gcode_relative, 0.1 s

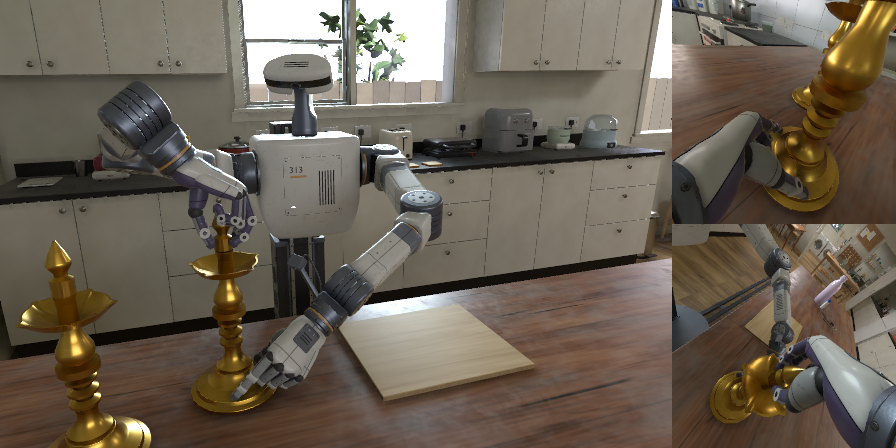R 610 -269 273, 0 0 -100, -8 100 0, 20, tips 15 28 123, 24 63 125, 6 62 124, -10 40 64, -21 39 58. L 623 -243 29, -34 -65 -68, -89 46 0, 64, tips 18 6 125, 16 -100 126, 6 -45 64, -10 -43 57, -22 -41 52. Base. Camera 1337 -302 505, -92 28 -29, 29 96 -2

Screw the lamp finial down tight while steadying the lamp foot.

T1 G91 G1 X0.2 Y0.0 Z-0.4 A0.1 B0.0 C-11.1 S3.5
T1 M100 (thumb) 0.4 2.4 -1.7
T1 M100 (index) 0.0 -1.5 -1.1
T1 M100 (middle) -0.4 -1.0 -0.6
T1 M100 (ring) 0.0 0.0 -1.9
T1 M100 (little) 0.8 0.6 -1.2
T2 G91 G1 X0.0 Y0.0 Z0.0 A0.0 B0.0 C0.0 S49.1
